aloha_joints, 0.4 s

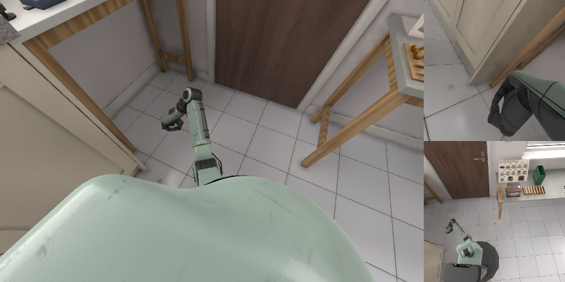R joints -46 29 80 39 -101 -72, 376 496 312, -2 3 -100, -62 78 3, 0, tips 22 48 128, 25 63 131, 8 53 78, -13 51 69. Torso joints 81. Base. Head 34 60. Camera 85 38 1045, 42 28 -86, 56 -83 0
[-0.802, 0.509, 1.404, 0.687, -1.756, -1.253, 0.00, 0.022, 0.048, 0.128, 0.025, 0.063, 0.131, 0.008, 0.053, 0.078, -0.013, 0.051, 0.069, 0.081, 0.000, 0.000, 0.000, 0.600, 1.042]

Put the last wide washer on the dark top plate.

[-0.802, 0.514, 1.423, 0.689, -1.774, -1.238, 0.00, 0.023, 0.051, 0.127, 0.026, 0.059, 0.129, 0.008, 0.053, 0.078, -0.013, 0.051, 0.069, 0.048, 0.000, 0.000, 0.000, 0.599, 1.042]
